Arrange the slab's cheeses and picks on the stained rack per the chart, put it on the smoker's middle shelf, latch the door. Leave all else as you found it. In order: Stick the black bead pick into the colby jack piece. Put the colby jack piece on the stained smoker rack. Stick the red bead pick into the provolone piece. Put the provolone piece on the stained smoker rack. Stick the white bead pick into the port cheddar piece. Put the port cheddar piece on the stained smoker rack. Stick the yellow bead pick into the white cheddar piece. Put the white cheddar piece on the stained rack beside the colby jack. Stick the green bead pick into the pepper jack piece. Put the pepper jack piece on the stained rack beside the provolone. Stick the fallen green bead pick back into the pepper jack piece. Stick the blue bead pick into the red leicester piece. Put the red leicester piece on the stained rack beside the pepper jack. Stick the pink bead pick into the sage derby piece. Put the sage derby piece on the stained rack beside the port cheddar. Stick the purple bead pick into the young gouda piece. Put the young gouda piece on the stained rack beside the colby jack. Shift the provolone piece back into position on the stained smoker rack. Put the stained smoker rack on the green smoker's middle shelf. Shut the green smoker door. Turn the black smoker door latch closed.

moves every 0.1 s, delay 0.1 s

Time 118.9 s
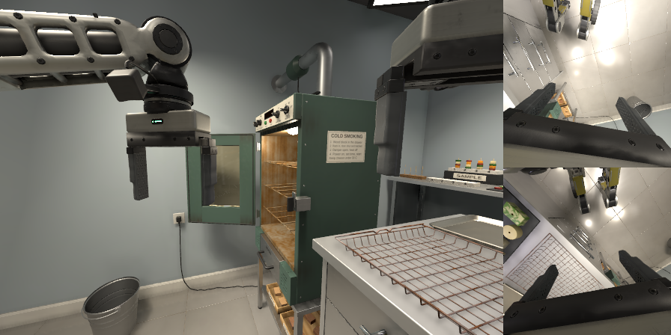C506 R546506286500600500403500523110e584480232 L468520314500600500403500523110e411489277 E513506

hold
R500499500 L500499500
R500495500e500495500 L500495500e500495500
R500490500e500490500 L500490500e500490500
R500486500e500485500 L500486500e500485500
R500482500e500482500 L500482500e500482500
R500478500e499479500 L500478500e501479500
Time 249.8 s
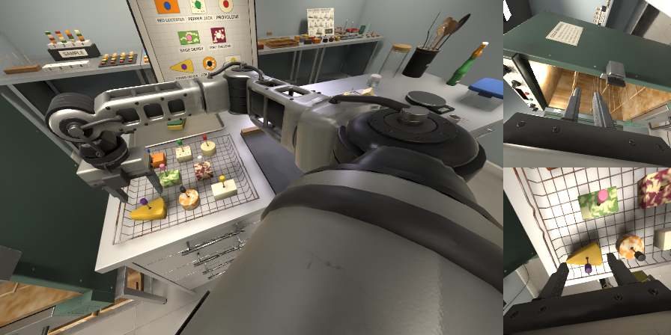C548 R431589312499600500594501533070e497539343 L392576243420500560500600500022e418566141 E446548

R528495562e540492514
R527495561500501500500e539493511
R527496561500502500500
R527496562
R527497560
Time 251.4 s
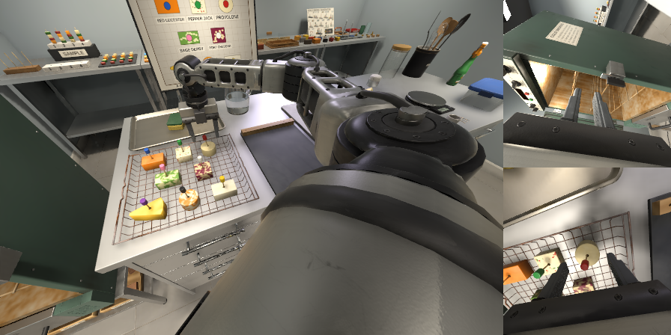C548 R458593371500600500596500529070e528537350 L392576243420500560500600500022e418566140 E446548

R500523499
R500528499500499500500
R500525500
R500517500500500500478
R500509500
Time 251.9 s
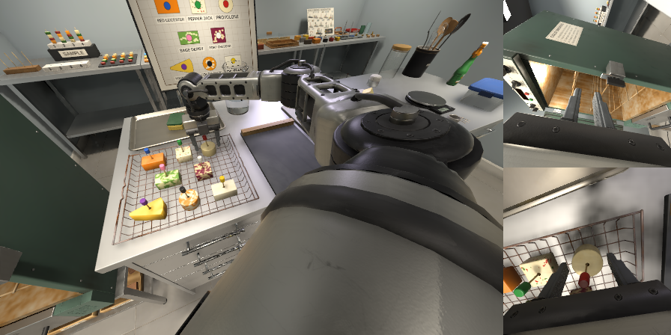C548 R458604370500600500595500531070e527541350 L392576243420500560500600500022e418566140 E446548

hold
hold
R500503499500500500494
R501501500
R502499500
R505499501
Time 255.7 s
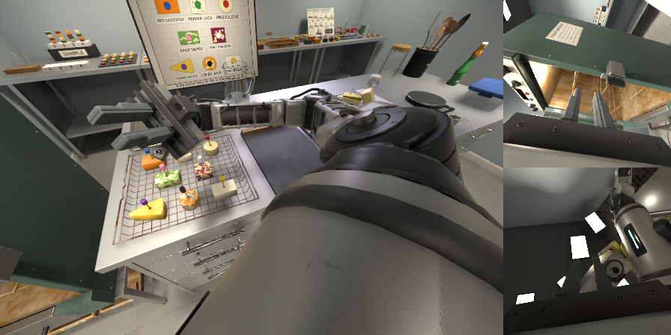C548 R462522288485446417560562449022e541555345 L392576243420500560500600500022e418566140 E446548

R483473554452506488500
R480488560453506485500e507522487
R478504562454506482500e509520487
R477521561455505480500e510520485
R477535557456504479500e510520484
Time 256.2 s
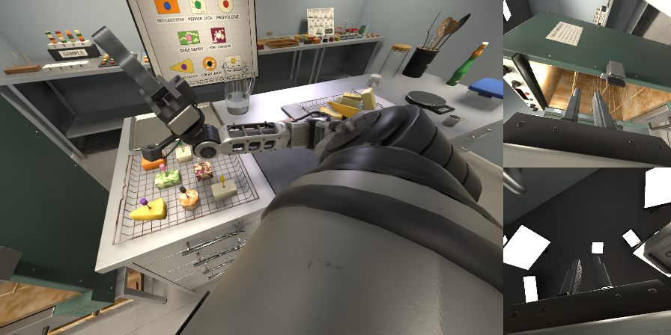C548 R453510315462408487558488419022e544567339 L392576243420500560500600500022e418566140 E446548

R479550550457503477500e512517485
R482564541458502475500e513513486
R487575528459501474500e514509488
R492581515461500473500e514503492
R498578502466499474500
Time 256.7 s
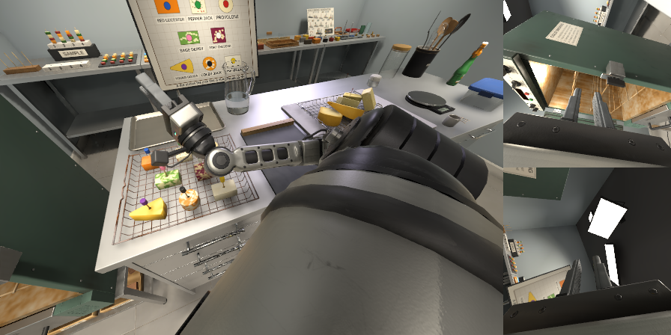C548 R444537339431447550533416456022e551574332 L392576243420500560500600500022e418566140 E446548

R504568494472498478500
R506549491481498484500
R505530493489499490500
R502514497495500495500
hold
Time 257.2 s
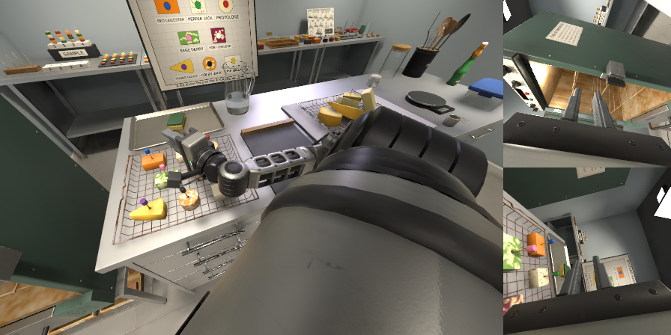C548 R445567337420498560501400498022e556573330 L392576243420500560500600500022e418566140 E446548

hold
hold
B498500496
B493500486
B486500471
R502500500 L501499500 B478501457
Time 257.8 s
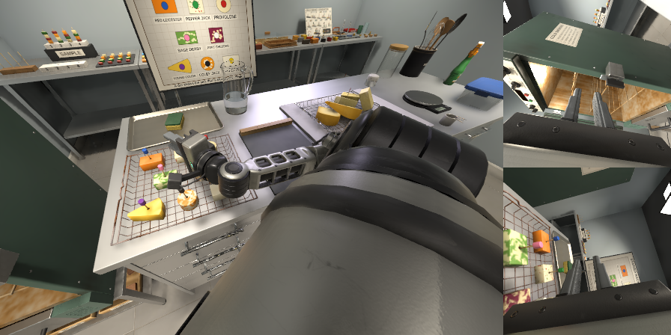C548 R446568337420500561500400500022e557573330 L392576243420500561500600500022e418566140 E447548

B472502445
L501500500 B468502435
R501499500 B465502429
L501500501 B464502427
B465502429
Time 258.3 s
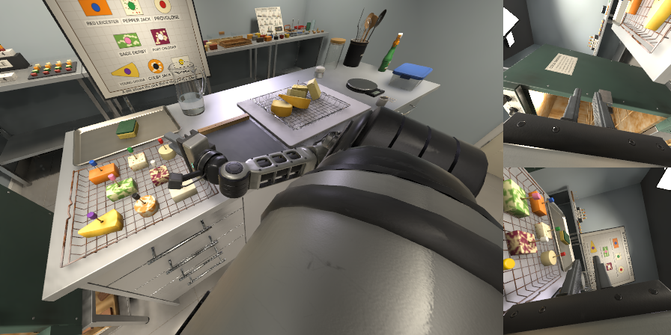C548 R446568337420500560500400500022e557573330 L392576243420500560500600500022e418567140 E446548

B467502434
B471502442
B477501453
L499500499 B484501467
R498501500 B492500483
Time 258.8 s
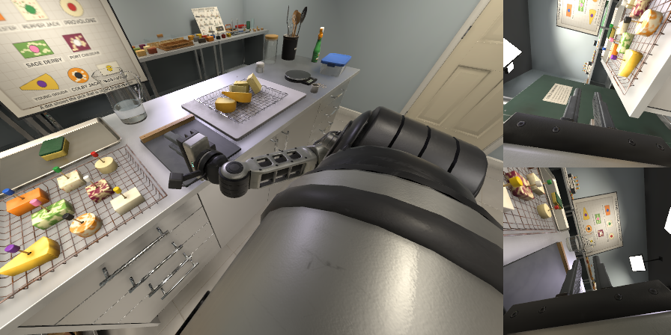C548 R446568337420500560500400500022e556573330 L392576243420500560500600500022e418567141 E446548

hold
R498500500 L499501500
hold
R500500499 L500500499
hold
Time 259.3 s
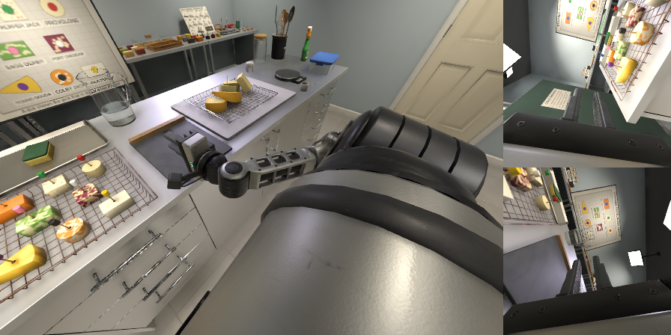C548 R445568337420500560500400500022e556573330 L392576243420500560500600500022e418567140 E446548

hold
hold
E507499
E530496
E563491
E597486
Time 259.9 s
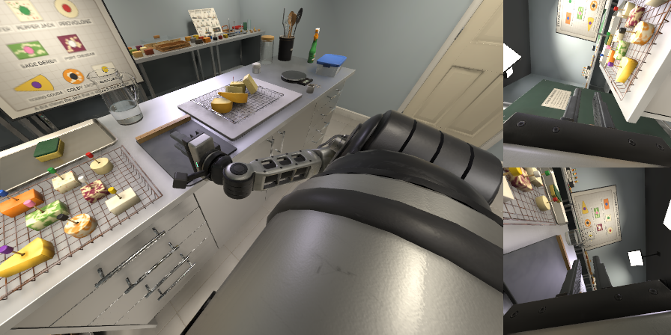C548 R452568340424500565500400500022e562574326 L393576249424500565500600500022e413566145 E450547

E623482
E635480
E633481
E615483
E583488
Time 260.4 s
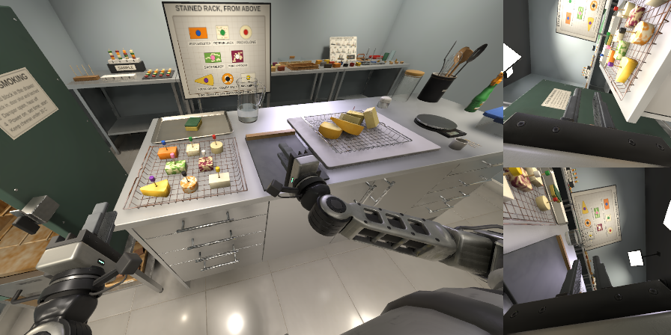C542 R528570344479500598500400500022e607576267 L426578308479500598500600500022e379568213 E487542

E547493
hold
hold
hold
hold
